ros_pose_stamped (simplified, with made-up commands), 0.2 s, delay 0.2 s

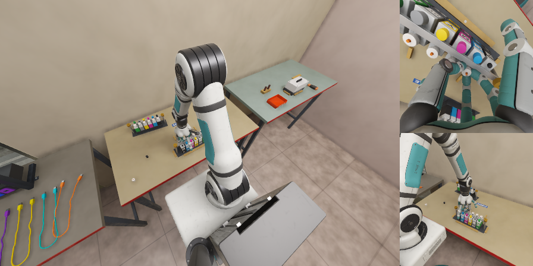R 473 -26 100, 1 0 -100, 32 95 0, 11, tips 0 -13 146, 90 -29 145, 8 12 146, -8 11 145, -89 -29 145. Base. Camera -2 148 862, 49 -31 -81, -53 -85 0
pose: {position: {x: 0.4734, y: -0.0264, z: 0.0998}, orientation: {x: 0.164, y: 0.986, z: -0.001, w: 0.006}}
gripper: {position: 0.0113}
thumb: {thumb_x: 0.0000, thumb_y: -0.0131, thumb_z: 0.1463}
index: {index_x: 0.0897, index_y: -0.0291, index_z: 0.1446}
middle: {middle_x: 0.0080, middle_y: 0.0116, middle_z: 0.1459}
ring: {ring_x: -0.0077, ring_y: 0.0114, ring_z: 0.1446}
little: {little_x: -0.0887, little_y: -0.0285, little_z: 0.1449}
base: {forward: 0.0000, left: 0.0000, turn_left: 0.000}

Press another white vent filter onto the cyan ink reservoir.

pose: {position: {x: 0.4725, y: -0.0268, z: 0.1023}, orientation: {x: 0.165, y: 0.986, z: -0.001, w: 0.001}}
gripper: {position: 0.0133}
thumb: {thumb_x: 0.0000, thumb_y: -0.0144, thumb_z: 0.1464}
index: {index_x: 0.0893, index_y: -0.0289, index_z: 0.1447}
middle: {middle_x: 0.0090, middle_y: 0.0118, middle_z: 0.1461}
ring: {ring_x: -0.0079, ring_y: 0.0126, ring_z: 0.1448}
little: {little_x: -0.0893, little_y: -0.0288, little_z: 0.1447}
base: {forward: 0.0001, left: 0.0001, turn_left: 0.000}
